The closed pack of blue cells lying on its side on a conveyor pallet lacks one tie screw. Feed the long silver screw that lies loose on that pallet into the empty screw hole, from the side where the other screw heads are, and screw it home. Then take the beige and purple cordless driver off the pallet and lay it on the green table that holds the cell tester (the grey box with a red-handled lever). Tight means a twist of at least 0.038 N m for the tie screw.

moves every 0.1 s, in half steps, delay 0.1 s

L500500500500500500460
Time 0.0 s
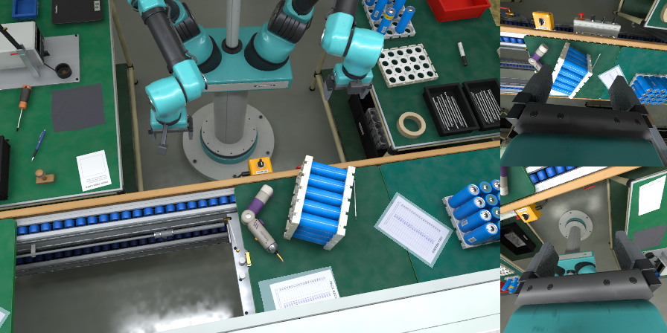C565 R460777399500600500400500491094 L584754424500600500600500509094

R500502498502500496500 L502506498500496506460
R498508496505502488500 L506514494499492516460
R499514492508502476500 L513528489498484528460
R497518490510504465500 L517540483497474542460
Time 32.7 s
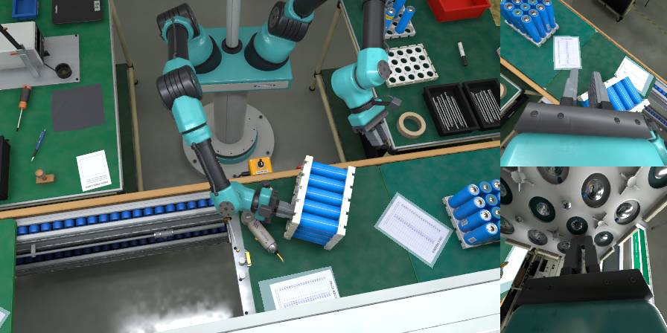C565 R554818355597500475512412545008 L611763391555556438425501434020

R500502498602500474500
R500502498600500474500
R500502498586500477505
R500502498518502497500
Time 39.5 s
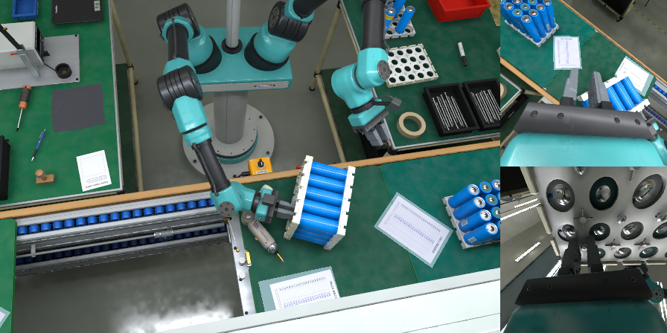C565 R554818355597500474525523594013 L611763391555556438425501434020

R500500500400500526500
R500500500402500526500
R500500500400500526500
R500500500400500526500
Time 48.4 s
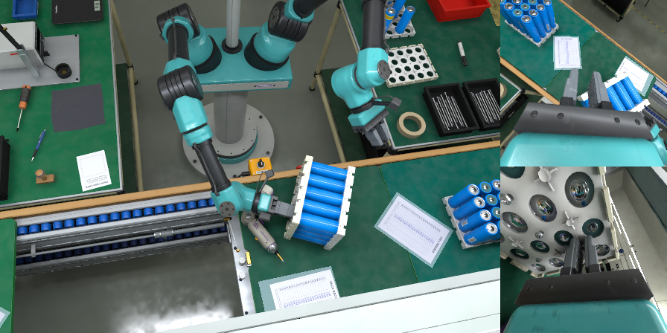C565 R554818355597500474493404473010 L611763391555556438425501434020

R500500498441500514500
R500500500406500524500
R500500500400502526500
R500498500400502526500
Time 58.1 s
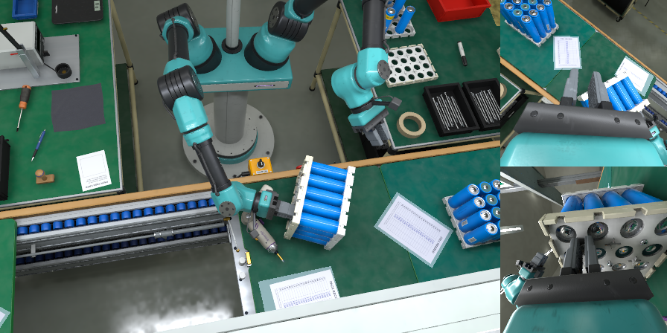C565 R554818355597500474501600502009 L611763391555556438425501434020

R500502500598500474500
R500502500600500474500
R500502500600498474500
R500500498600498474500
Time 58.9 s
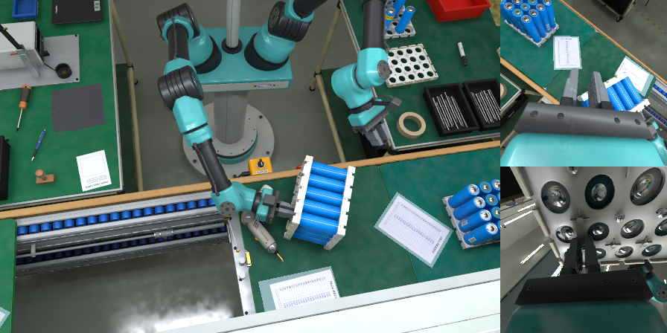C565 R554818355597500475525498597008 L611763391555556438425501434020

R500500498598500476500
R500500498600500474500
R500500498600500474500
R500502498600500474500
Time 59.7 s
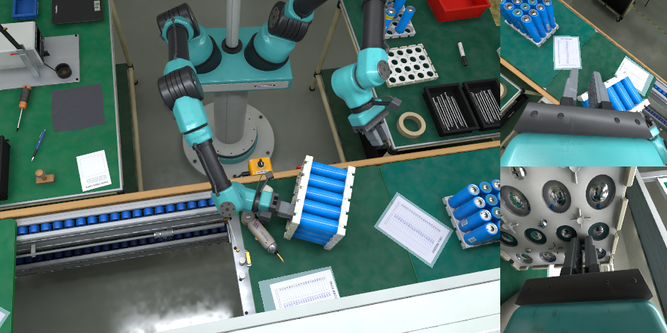C565 R554818355597499475497400491008 L611763391555556438425501434020

R500502498516502497500
R500502498441502514500
R500498500406500524500
R500500500402500526500
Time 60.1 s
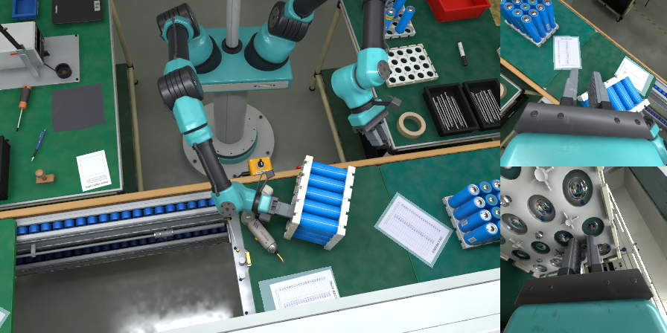C565 R554818355597500474498400496013 L611763391555556438425501434020

R500500500400500526500
R500500500400500526500
R500498500400502526500
R500500500400502526500
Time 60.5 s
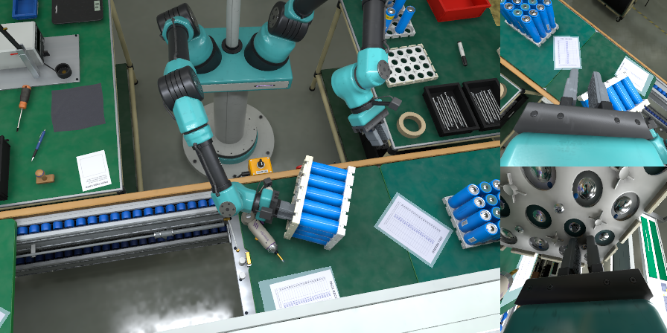C565 R554818355597500474515419557013 L611763391555556438425501434020

R500500500400500526500
R500500500400500526500
R500500500398500526500
R500500500398500528500
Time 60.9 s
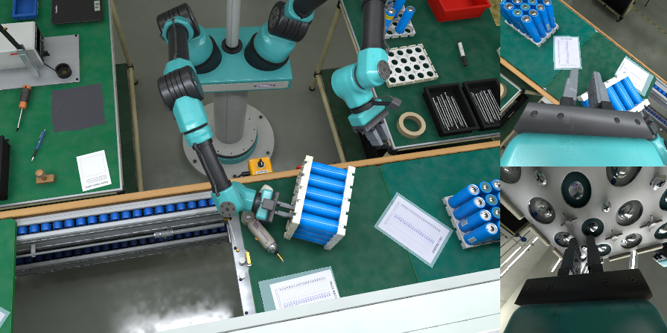C565 R554818355597500474526484595013 L611763391555556438425501434020

R500500500400500528500
R500500502400500526500
R500500500400500526500
R500500500400500526500
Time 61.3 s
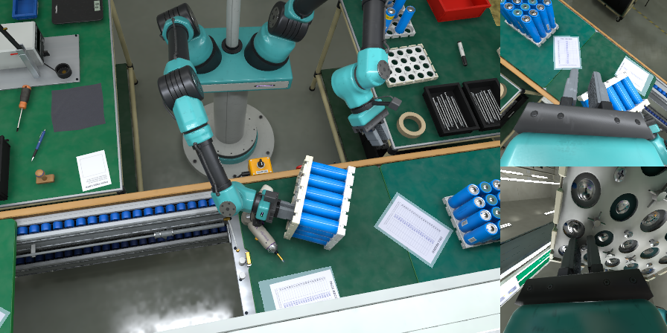C565 R554818355597500474519566573013 L611763391555556438425501434020

R500500500400500526500
R500500500400500526500
R500500500400500526500
R500500500400500526500
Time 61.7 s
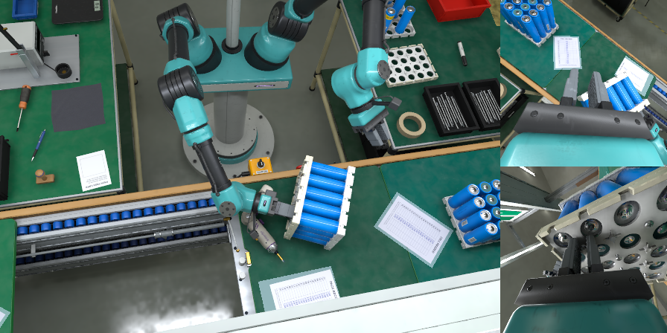C565 R554818355597500474504599516013 L611763391555556438425501434020

R500500500400500526500
R500500500400500526500
R500500500408500524500
R500500500441500514500
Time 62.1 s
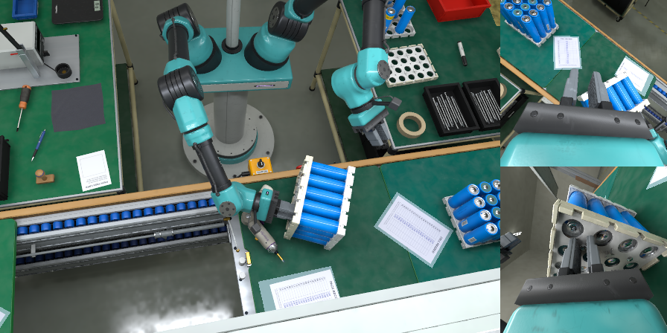C565 R554818355597500474483576437013 L611763391555556438425501434020

R500500500
hold
hold
R500500500543500491493
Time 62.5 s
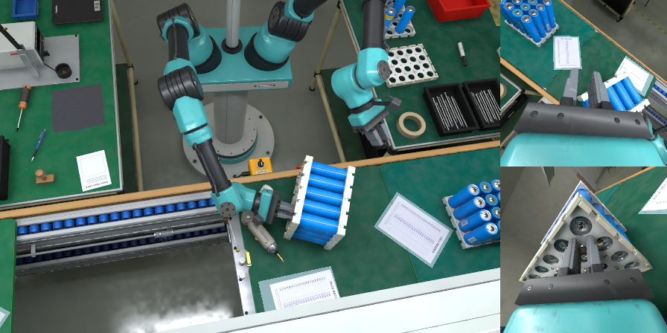C565 R554818355597500475481563425013 L611763391555556438425501434020

R500500500583500479500
R500500500598500474500
R500502500600500474500
R500502500600500474500
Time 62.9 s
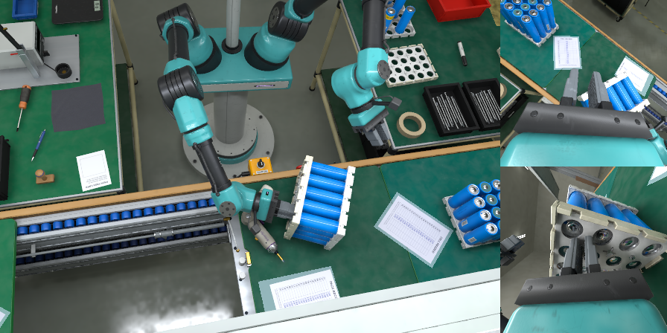C565 R554818355597500474493596474009 L611763391555556438425501434020

R500502500602500474500
R500502500602500474500
R500502500600500474500
R500502500598500474500
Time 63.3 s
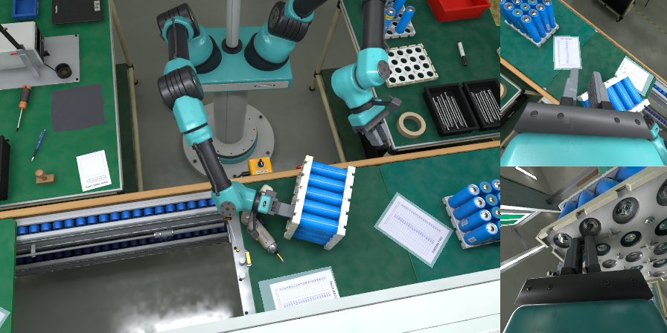C565 R554818355597500474510591539008 L611763391555556438425501434020

R500502500598500474500
R500502500602500474500
R500500500600500474500
R498500500598500474500
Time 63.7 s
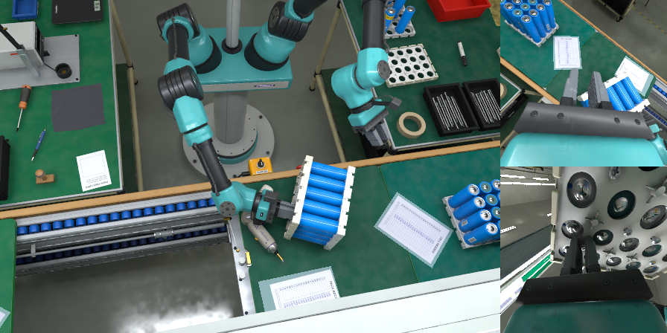C565 R554818355597500474524536590008 L611763391555556438425501434020

R498500500600500474500
R500500500600500474500
R500500500598500474500
R498500500600498474500
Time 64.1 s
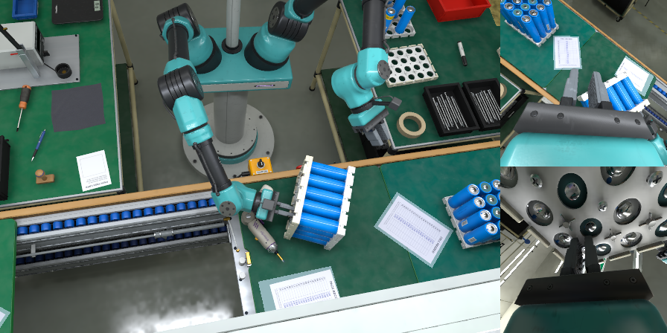C565 R555818355597500474523453585008 L611763391555556438425501434020

R498500498602498474500
R498502498600500474500
R498502498600502474500
R498502498600500474500
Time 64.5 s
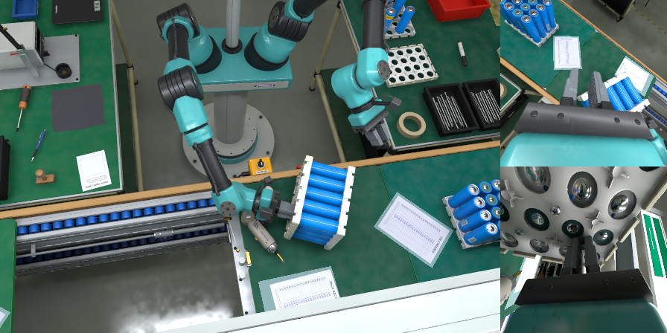C565 R555818355597500475510407536008 L611763391555556438425501434020

R498502498600500474500
R498502498588500478505
R498502498516500497500
R500500500441502516500
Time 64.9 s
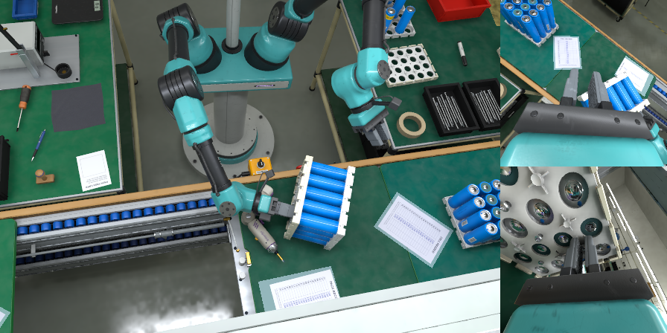C565 R554818355597500475491406467012 L611763391555556438425501434020

R502498500406502524500
R500500500400500526500
R500500500400500526500
R500500500402500526500
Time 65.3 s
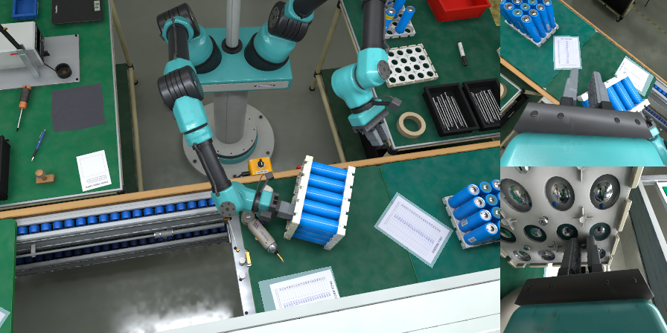C565 R554818355597500474506403524013 L611763391555556438425501434020

R500500500402500526500
R500500500400500526500
R500500500398500526500
R500500500400500526500
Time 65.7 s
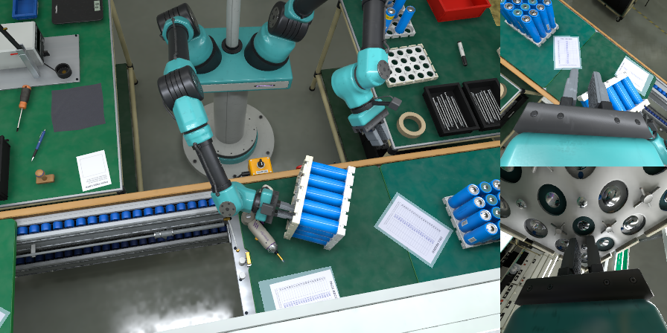C565 R554818355597500474523456587013 L611763391555556438425501434020

R500500500400500526500
R500500500400500526500
R500500500400500526500
R500500500400500526500
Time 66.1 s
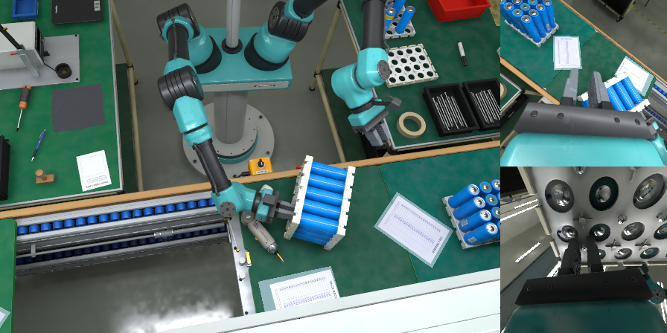C565 R554818355597500474525523594013 L611763391555556438425501434020

R500500500400500526500
R500500500400500526500
R500500500402500524500
R500500500402500524500
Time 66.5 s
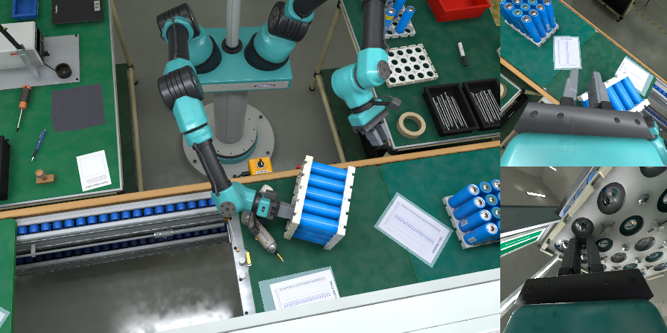C565 R554818355597500474511590543013 L611763391555556438425501434020

R500500500400502526500
R500500500398502528500
R500500500398500528500
R500500500400500526500
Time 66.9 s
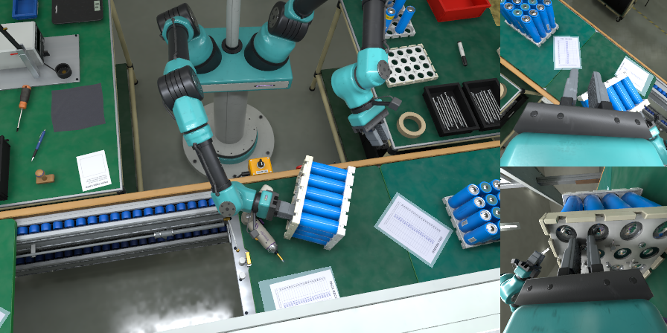C565 R554818355596500474494598479013 L611763391555556438425501434020

R500500500408500524500
R500500502441500514500
hold
R500502500498500502500
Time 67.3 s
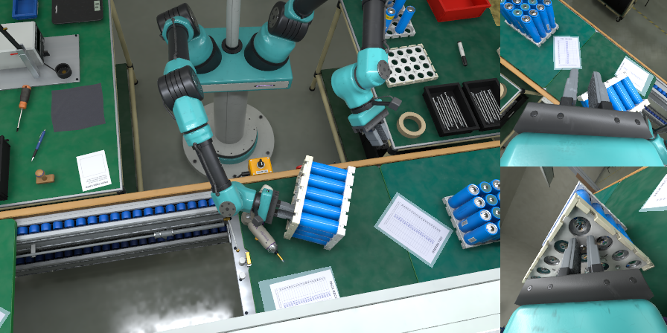C565 R554818355597500474480564426013 L611763391555556438425501434020

hold
hold
R500500500543500489493
R500500500584500477500
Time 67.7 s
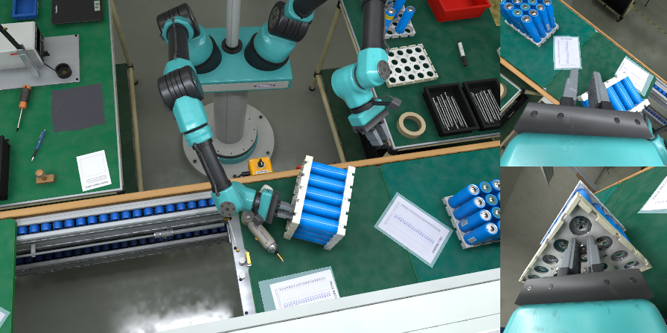C565 R554818355597500474480563425013 L611763391555556438425501434020

R500500500598500474500
R500502498600500474500
R500502498600500474500
R500502498600500474500
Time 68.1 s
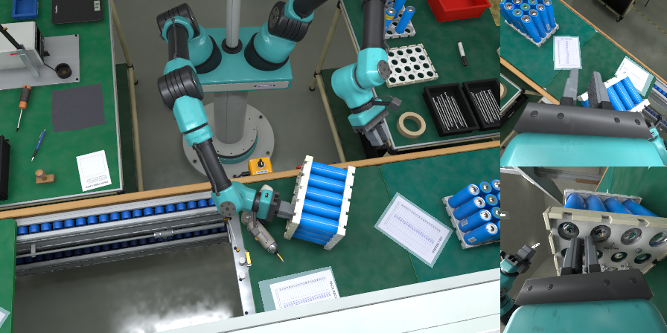C565 R554818355597500474496598483009 L611763391555556438425501434020

R500502498600500474500
R500502498600500474500
R500502498600500474500
R498502498602500474500
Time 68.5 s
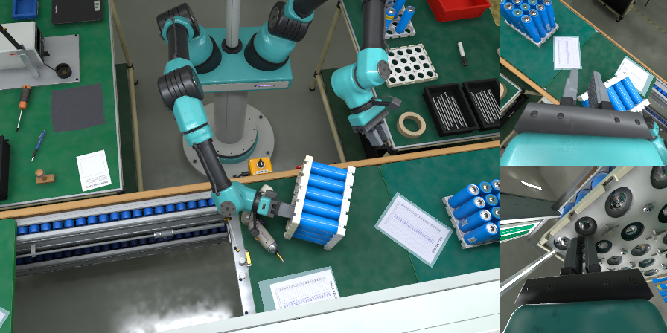C565 R554818355597500474515583554008 L611763391555556438425501434020

R498502498600500474500
R500502500602500474500
R500502500600500474500
R500502500598500474500
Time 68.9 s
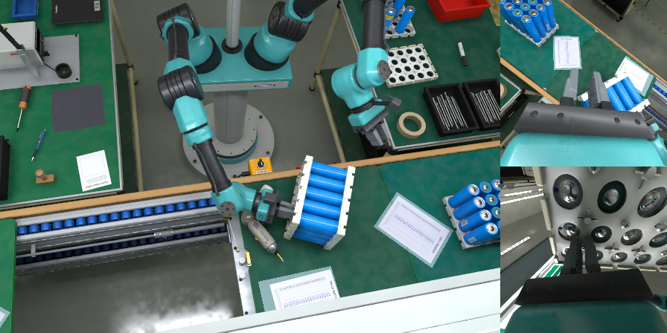C565 R554818355597500474525518595008 L611763391555556438425501434020

R498502500600500474500
R498502500602500474500
R498502500600500474500
R500502500600500474500
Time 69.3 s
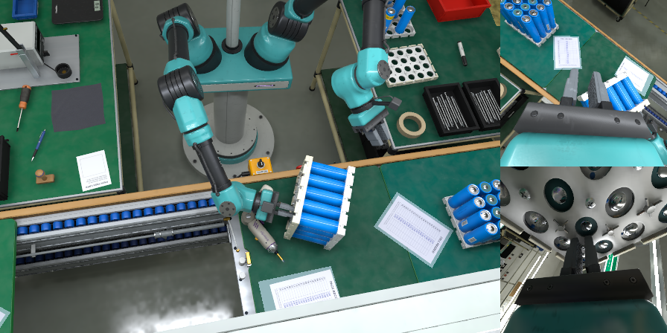C565 R554818355597500474521443580008 L611763391555556438425501434020

R500502500600500474500
R498502500600498474500
R498502500600498474500
R498502500600500476500
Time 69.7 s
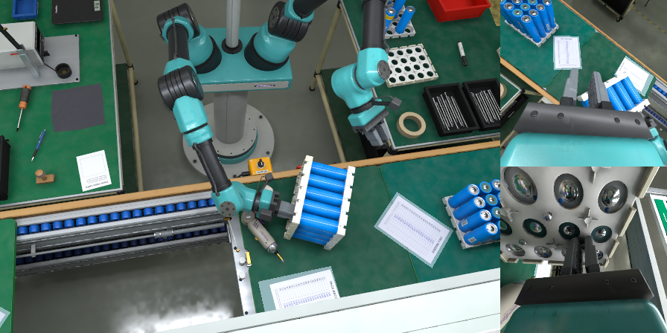C565 R554818355597499475502400509008 L611763391555556438425501434020

R498502500585500479505
R498502500514500497500
R500500500441500516500
R502498500406500524500
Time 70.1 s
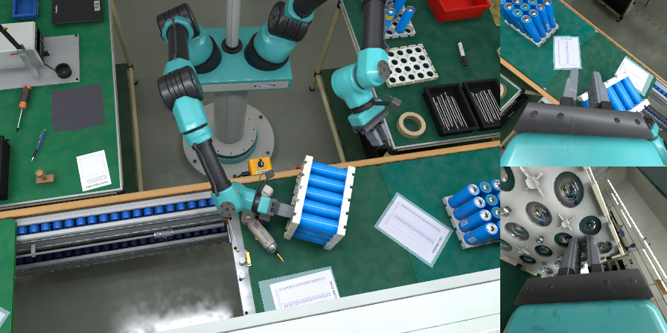C565 R554818355597500474494403477013 L611763391555556438425501434020

R500498500400500526500
R500500500400500526500
R500500500400500526500
R500500500400500526500
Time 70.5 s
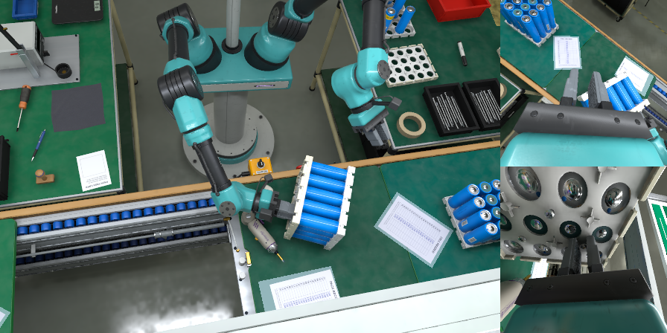C565 R554818355597500474511409541013 L611763391555556438425501434020

R500500500400500526500
R500500500398500526500
R500500500400500526500
R500500500400500526500
